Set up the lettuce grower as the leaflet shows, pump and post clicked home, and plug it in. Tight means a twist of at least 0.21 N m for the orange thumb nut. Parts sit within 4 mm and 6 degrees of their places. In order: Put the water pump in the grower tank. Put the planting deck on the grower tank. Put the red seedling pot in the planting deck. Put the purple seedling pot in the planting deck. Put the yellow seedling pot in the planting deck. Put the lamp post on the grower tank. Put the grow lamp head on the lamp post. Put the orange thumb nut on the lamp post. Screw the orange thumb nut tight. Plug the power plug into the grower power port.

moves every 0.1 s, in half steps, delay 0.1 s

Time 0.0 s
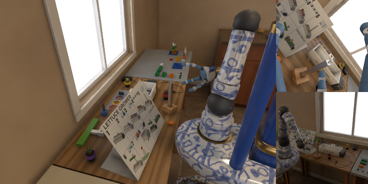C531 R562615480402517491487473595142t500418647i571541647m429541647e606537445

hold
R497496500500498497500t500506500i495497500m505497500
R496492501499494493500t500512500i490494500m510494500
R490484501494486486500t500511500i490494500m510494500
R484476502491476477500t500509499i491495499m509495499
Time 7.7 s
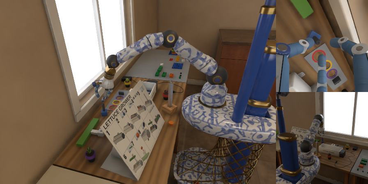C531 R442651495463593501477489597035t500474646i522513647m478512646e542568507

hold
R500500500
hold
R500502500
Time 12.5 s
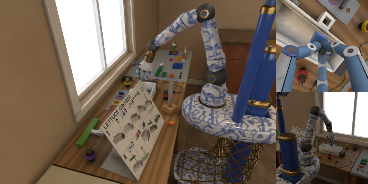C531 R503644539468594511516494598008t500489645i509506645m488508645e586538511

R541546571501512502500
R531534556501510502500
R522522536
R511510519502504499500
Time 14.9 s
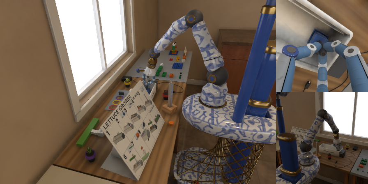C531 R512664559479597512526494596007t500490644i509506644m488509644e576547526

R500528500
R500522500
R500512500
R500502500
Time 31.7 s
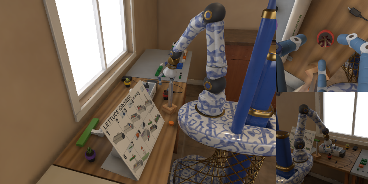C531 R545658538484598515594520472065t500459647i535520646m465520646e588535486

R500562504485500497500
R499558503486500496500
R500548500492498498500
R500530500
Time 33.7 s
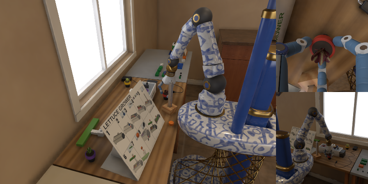C531 R545673538487599504595514472047t500469647i527516647m472517647e581542504

Rt500512496i488493495m515492494
Rt500512496i487492495
R500498500m514492495
R500492500
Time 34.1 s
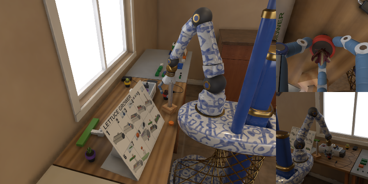C531 R545673538487599504595514472044t500471646i526515646m474516646e581542504

R497478499m513491495
R490462494500496500500
R469446483499488498500
R449432472499482498500
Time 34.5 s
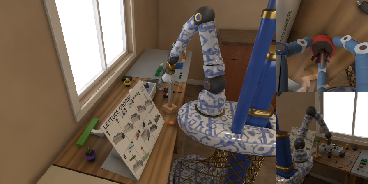C531 R543667537487599504595514474044t500471646i526515646m474516646e583540501

R436426466500478500500
R434426462498476501500
R432432463498476501500
R429442463498476501500
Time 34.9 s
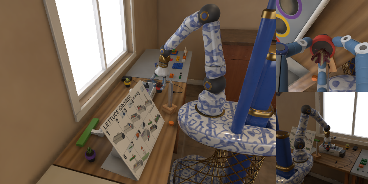C531 R530652530487599502599514490044t500471646i526515646m474516646e584536490

R426460460500476500500
R422478458500476500500
R417498454498476501500
R415512455498478501500
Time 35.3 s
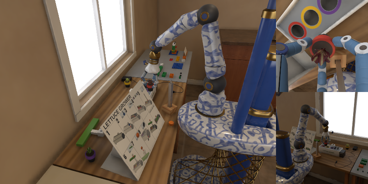C531 R514645521487599500599513507044t500471646i526515646m474516646e582536488

R423520459498480501500e455520531
R435520464499484503500e461518528
R455514475499488503500
R475508485501492502500
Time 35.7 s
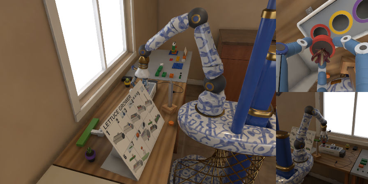C531 R499648512487599497597514521044t500471646i526515646m474516646e572540493

R489504493
hold
hold
hold
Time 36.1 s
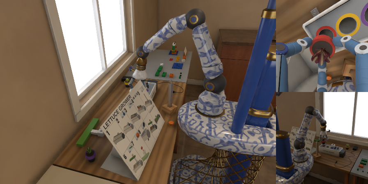C531 R497649511487599497596514523044t500471646i526515646m474516646e569541494

hold
R501512502
R504526502499500498500
R503538501498500497500
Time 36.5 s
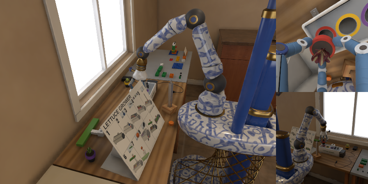C531 R497651511486599497596514523044t500471646i526515646m474516646e569541495

R503546501
R502546499
R502540499
R501528502
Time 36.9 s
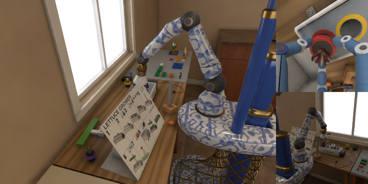C531 R497660511488599496596513523044t500471646i526515646m474516646e565544498

R501516502
R500506500
Rt500510497i486493495
hold
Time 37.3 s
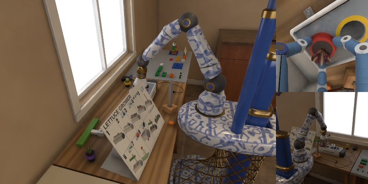C531 R497663511488599496597513523044t500471646i526515646m474516646e563546499

hold
R500502500t500505499i493496498m507496498
Rt500501500i501500500m501500500
Rt500499500m500501500
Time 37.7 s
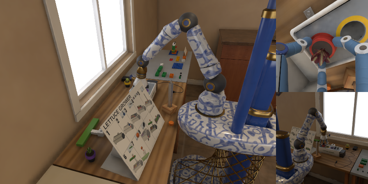C531 R497664511488599496596513523045t500470647i526515646m473516646e563546499

R500498500t500499500i502501500m499501500
R502494499t500498500i502501500m498501500
R500486500t500497500i502501500m498501500
R500474500t500491500i507504500m493504500
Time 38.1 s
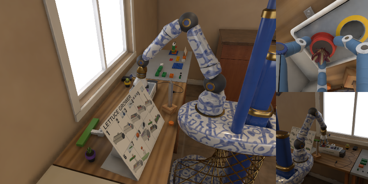C531 R498663511488599496597513523050t500468647i529517646m471517647e563546499

R500462500m494503500
R498448501502498499500
R497436502503496501500t500498500
R492424502502490503500
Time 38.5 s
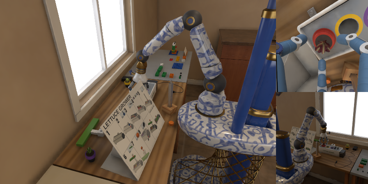C531 R497654511488599497596512524064t500460647i535520646m465520647e566543496

R489412504503486505500
R484402505507480508500e538482478
R479396503508476509500
R473402497508474509500
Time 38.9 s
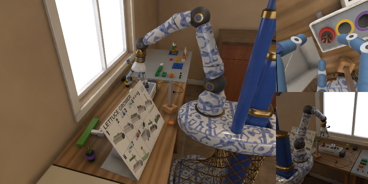C531 R494634512483599499592516536065t500460647i535520646m465520647e574539491

R466414485508472509500
R457434467508472509500
R451450452507472508500
R442472437506474506500
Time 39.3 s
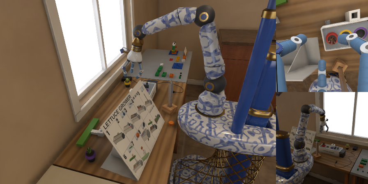C531 R487618507476597501582519555065t500460647i535520646m465520647e577537487

R434486423506474506500
R432496412504472507500
R431500410505472509500
R431502410505472509500e451520503
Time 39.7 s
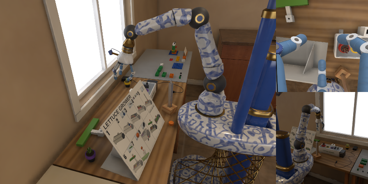C531 R473615491472596499568520571065t500460647i535520646m465520647e571539486

R430500409505474509500
R429500410505474509500
R430502409507474508500
R435504408507474508500
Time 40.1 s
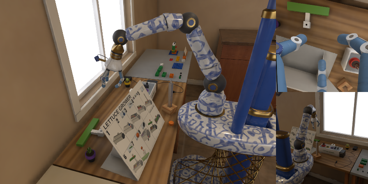C531 R458615471468595498552520583065t500460647i535520646m465520647e559544486

R441508407506474506500
R453516404504474507500
R466522406503474505500e458528476
R481520428503480505500e471522482
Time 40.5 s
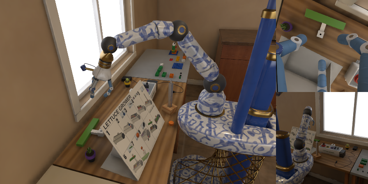C531 R446618448465593494532518593065t500460647i535520646m465520647e544553479

R489514453502488503500e483514487
R496506477501494502500
hold
hold
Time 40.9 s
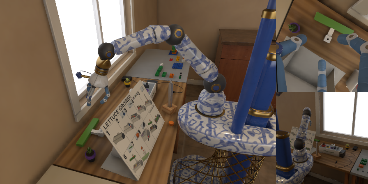C531 R445620442464593494526517595065t500460647i535520646m465520647e542555477

hold
hold
hold
B500503500
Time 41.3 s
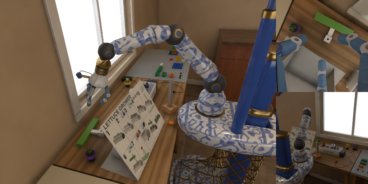C531 R445620442464593493526517595065t500460647i535520646m465520647e542555477

B500512500
B500525500
B500535500
B501538501
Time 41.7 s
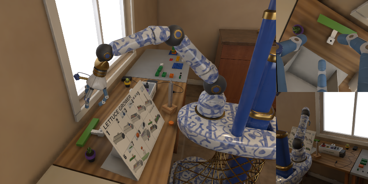C531 R443620435464593493526517595065t500460647i535520646m465520647e541554472

B501535501
B500526500
B500514500
hold
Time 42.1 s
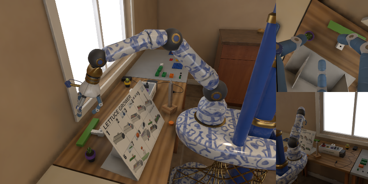C531 R438620422464593494526517595065t500460647i535520646m465520647e536554458

hold
hold
hold
hold
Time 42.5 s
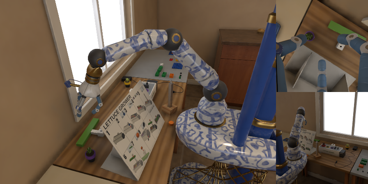C531 R438620422464593493526517595065t500460647i535520646m465520647e536554457

hold
R501512495502496499500
R500528488503488498500
R499554478506478499500
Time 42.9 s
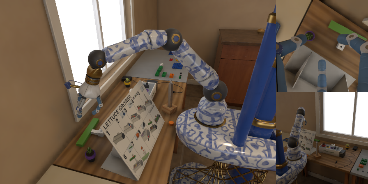C531 R439621421465593493524516596065t500460647i535520646m465520647e536555457

R500576468508470498500
R500592461511464498500
R501598458511460498500
R501594462510462497500
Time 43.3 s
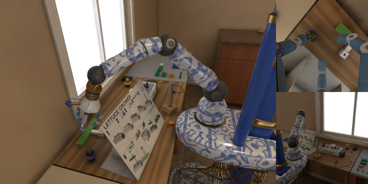C531 R438638414468594492501509600065t500460647i535520646m465520647e530560456

R502584464510464497500e464544493
R501562474506474499500
R502540483503484498500
R502518492502492499500
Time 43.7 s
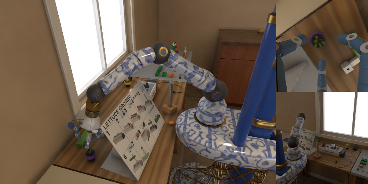C531 R439654408472595490479504598065t500460647i535520646m465520647e523568454

hold
hold
hold
hold
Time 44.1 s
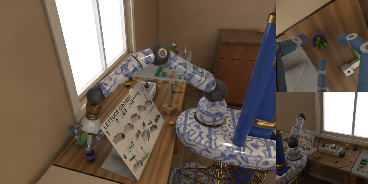C531 R439656407472596490477503597065t500460647i535520646m465520647e522570453

hold
Re503496494
Re507490480
Re511484468
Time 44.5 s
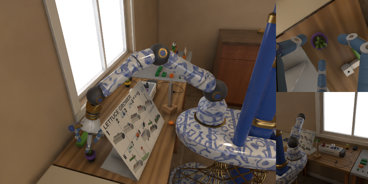C531 R439656407472595490477503597065t500460647i535520646m465520647e522569453

Re514484464
Re514486464
R500498500e510492473
Re505496485
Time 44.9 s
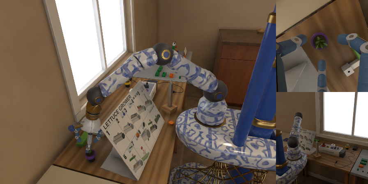C531 R439656407472596490477503597065t500460647i535520646m465520647e525566446

hold
hold
R499518503500500493500
R500536504500500484500
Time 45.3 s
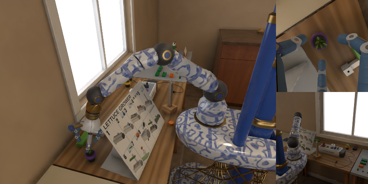C531 R439656407473596490477503597065t500460647i535520646m465520647e525566444

R497552502500500479500
R497558502501498478500
R498554501500498484500
R500542500501500490500
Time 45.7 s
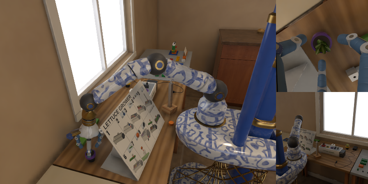C531 R439667408487599490477506597065t500460647i535520646m465520647e518576443

R500526500
R499514498
R500506500
hold
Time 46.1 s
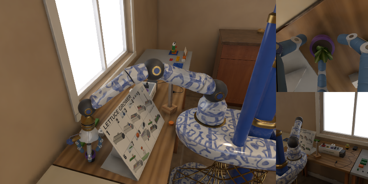C531 R439672407490599491477507597065t500460647i535520646m465520647e516582442

hold
hold
hold
Rt500505500i496498500m504497500
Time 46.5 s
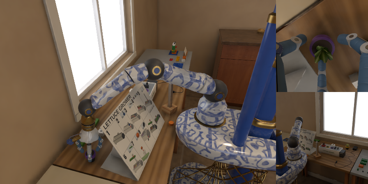C531 R439672408490599491477507597065t500460647i535520646m465520647e516582442

hold
Rt500505500i496498500m504498500
Rt500506500i496497500m505498500
Rt500506500i496497500m505498500
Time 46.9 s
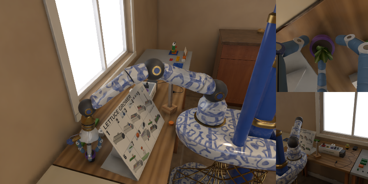C531 R439672407490599491477507597056t500465647i532518647m469518647e516582442

Rt500506500i496497500m504497500
Rt500506500i496498500m504497500
Rt500501500i496498500m500499500
Rt500503499i497499499m503498499
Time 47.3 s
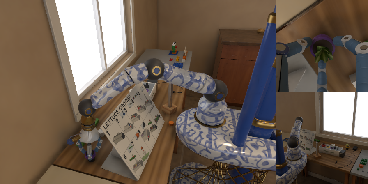C531 R439672407490599491477507597046t500471647i528516647m472516647e516582442

Rt500507497i492496497m509495497
Rt500512495i488493495m514492494
Rt500512496i487492495m515491494
hold
